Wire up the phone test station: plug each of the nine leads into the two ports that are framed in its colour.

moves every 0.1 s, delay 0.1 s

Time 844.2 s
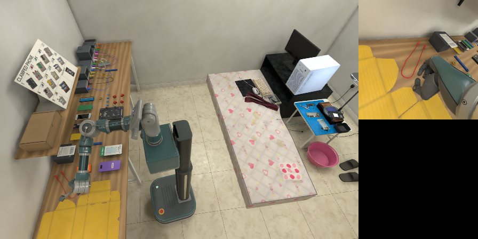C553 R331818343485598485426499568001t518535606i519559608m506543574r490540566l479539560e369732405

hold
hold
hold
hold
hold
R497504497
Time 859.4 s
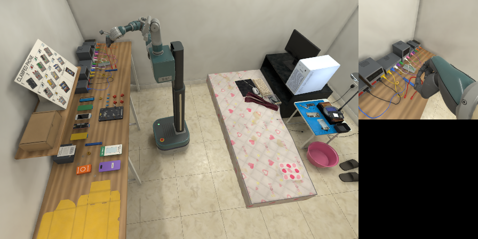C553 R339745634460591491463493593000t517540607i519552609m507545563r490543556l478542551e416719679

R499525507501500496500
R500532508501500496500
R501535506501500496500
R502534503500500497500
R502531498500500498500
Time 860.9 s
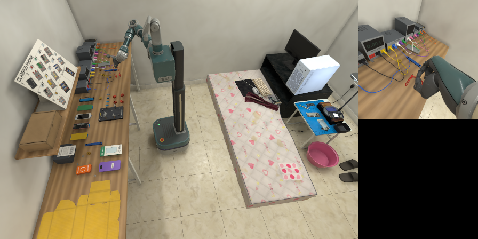C553 R349787612466594492462494592000t517540607i519552609m507545563r490543556l478542551e394719667

R516533468
R515536470500501499500t501506496i502493496
R513538472
R512539474i501494496
R510538478
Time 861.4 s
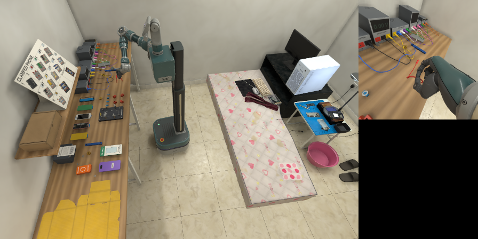C553 R355806597467594493463494593000t519540607i521552609m507545563r490543556l478542551e375725647

R509536482
R507533487
R506531491
R504526494
R503521495
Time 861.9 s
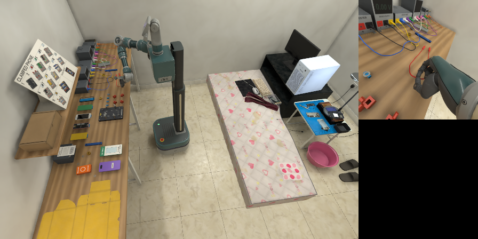C553 R358823591467594493462494592000t518539607i520552609m507545563r490543556l478542551e370737637

R502515497
R502510498
hold
R501501499
hold
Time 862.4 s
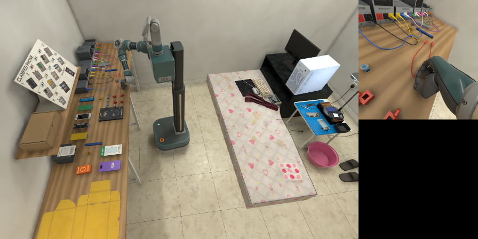C553 R359827590467594492462494592000t518540607i520552609m507545563r490543556l478542551e369740635

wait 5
Rt500505497i500495497m500500501r499500501
Rt500500498i500501498m500499505r500498503l501498502
Rt500494500i499508499m500498508r500499505l500499504
Rt500492500i499510499m500499506r500499505l500498505
Rr500499504l500499504
Rm500501505r500500502l500500502
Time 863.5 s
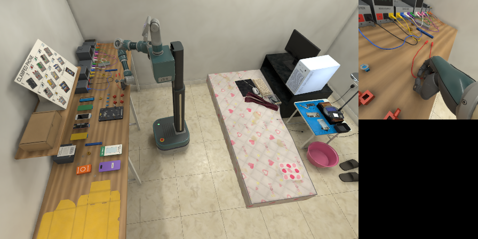C553 R359827590467594492462494592003t518534606i518560607m507543570r490541561l478540556e369740635

Rr500500502l501500502
Rr500500502
Rr500500502
Rr500500502l500500502
hold
Rr500499501
Rr500499501
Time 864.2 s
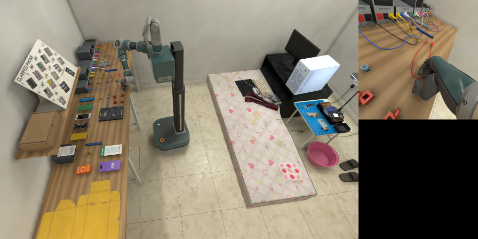C553 R359827590467594492462494592007t518531607i518562607m507544574r490541566l478539560e369740635

R501497500
R501493500
R500488501500502500500t500499500i500501500
R499482503500505500500e501488506
R496477507500512499500e501484507
R494474512500519499500e503485510
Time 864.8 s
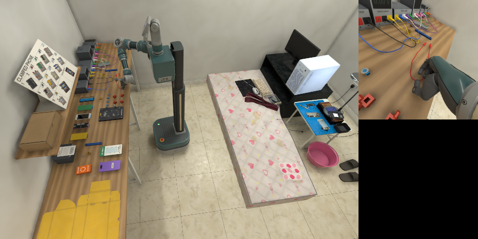C553 R358822591467594494467494594008t517531607i518563608m507544574r490540566l478539560e370736637

R490474516500526498500e505488513
R487477520499532498500
R484482523499535498500
R483488526499536498500e505490510
R482492527499536498500e504489508
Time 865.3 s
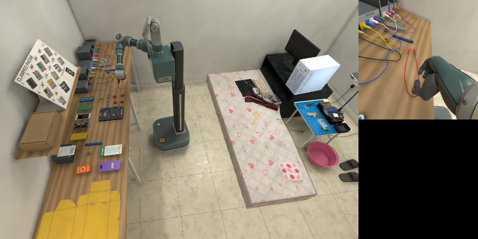C553 R352811602471595509518496598009t517531607i518563608m507544574r490540566l478539560e372731643

R481496528498536499500e505492509
R481499529498536499500
R480501529498536499500
R481504528498536499500
R481508527498535500500
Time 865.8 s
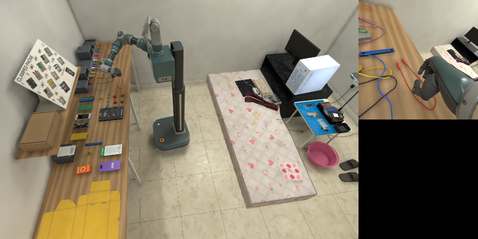C553 R342810618483596522573498568009t517531607i518563608m507544574r490540566l478539560e375731647

R483512526498532500500
R485514523498528500500
R488513519499521500500
R492510513499513500500
R496506507499506500500
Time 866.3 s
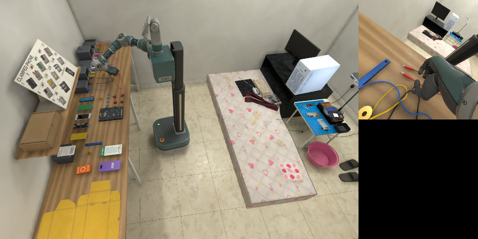C553 R335817630495597524597498525009t517531607i518563608m507544574r490540566l478539560e375736646

R499502503
hold
hold
hold
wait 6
R504504501500503500500
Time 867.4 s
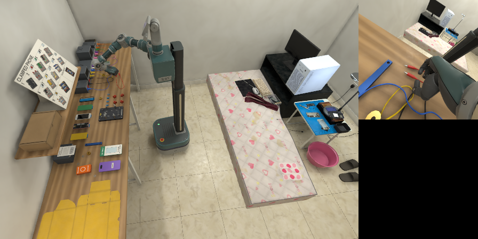C553 R334818632496597524597498522009t517531607i518563608m507544574r490540566l478539560e375736645

R506510503501505500500
R508517505501505500500
R507520505500504500500
R505518504500503500500
R503514502
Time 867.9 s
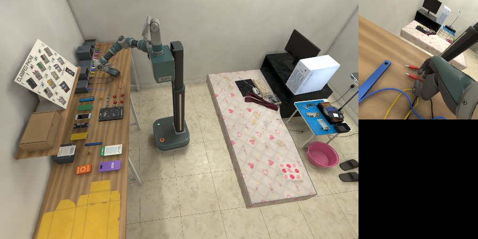C553 R337826634498597525599498515009t517531607i518563608m507544574r490540566l478539560e375740645

R502508500500500500500
R501505499
R501502499
hold
Rt500502500i500498500
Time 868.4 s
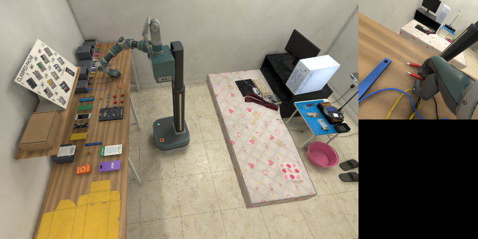C553 R337828634498597525599498515008t518531606i518563607m507544574r490540566l478539560e375742645

Rt499504500i500496500
hold
Ri500496501
Rt500502501i501496501
Rt500502501i501495501
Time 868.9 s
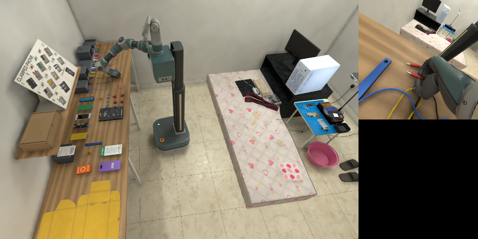C553 R337828634498597525599498515002t517534606i518559608m507544574r490540566l478539560e375742645

Ri501495500
Rt500504498i500495497m500500499r500500499l501500499
Rt501511494i502489493m500500497r500500497l501500497
Rt502516491i503485490
Rt502515492m500500497r500500497
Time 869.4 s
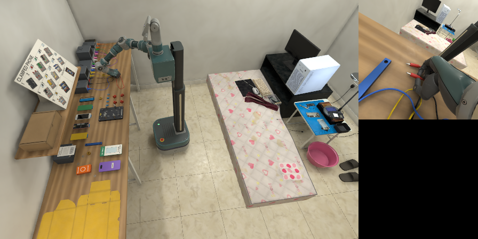C553 R337828634498597525599498515000t518536605i520555607m507544572r490540564l479539557e375742645

Rm500500497r500500497l500500498
Ri502486492m500500497l500500498
Rm500500497r500500497l501501498
Rm500500497r500500497l501501498
Rt502518490i503483489m500500497l500501498
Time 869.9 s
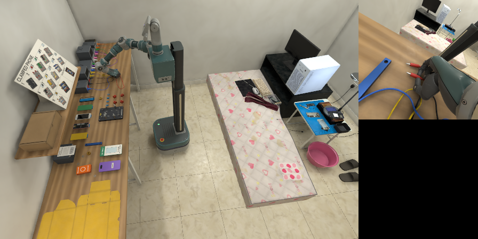C553 R337828634498597525599498515000t518536605i519555607m507544568r490540560l479540554e375742645

R502498500t504525482i505477481m500500497r500501498l500500498
R501495500t504526481i505476480m500500497l500500498
R501487499500499500500t504525482i505477481r500501498l500501498
R500480497500497500500t503521486i505480485m500501497r499501498
R499475493500492500500t502517490i503483489r499501497l500501498
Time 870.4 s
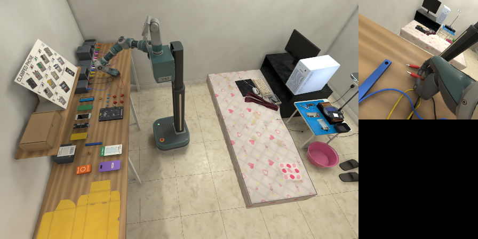C553 R337824634498597524599498517000t518537605i519555607m507544563r490541557l479541551e375739646

R496474488500486500500t502513493i503486492m500501498
R493476481500479500500t502512493i503487492r500501499l500501499
R491480477500473500500r500502500e491487489
R489485474500468500500e490487486
R487490473500466500500
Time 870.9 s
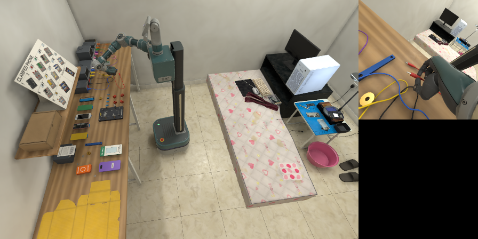C553 R332813625489597521585498553000t518536606i519555608m507545561r490543555l478542550e373733643

R485494471500466500500
R484498471500466500500m500500501l500499501
R484500472500465500500
R484502472500465500500
R483502472500466500500
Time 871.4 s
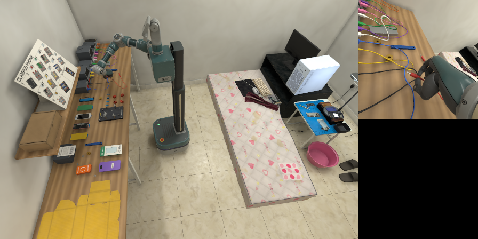C553 R322813610480597511538497592000t518536606i519555608m507545562r490543555l478542551e369730636

R481503472500467501500
R477506472499470501500
R474510474499475500500t502516491i504484489
R471512477500483500500t502518489i504482487
R471513480500489501500t503521487i505480485
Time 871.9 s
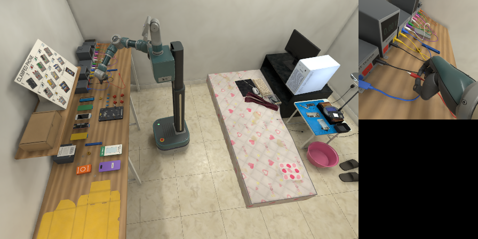C553 R309817597479598500492498600000t518537606i519555608m507545562r490543555l478542551e365731628

R476512485t503523484i505478482
R484509491t504525482i506476480
R492504496t504526480i507475478
Rt503523484i505477482l501501500
Rt502519488i505481486m500500498r500501499l500501499
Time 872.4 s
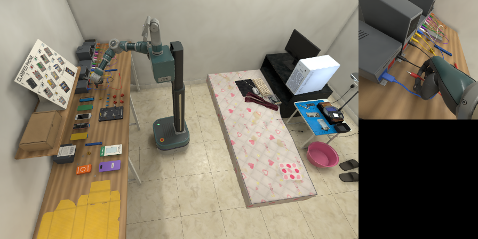C553 R301821592478598499487498599000t518537606i519555608m507545562r490543555l478542551e363734621

Rt501515491i503484489r500501498
R501499499t501512493i503486491m500500499r500500499
Rm500500501
hold
hold
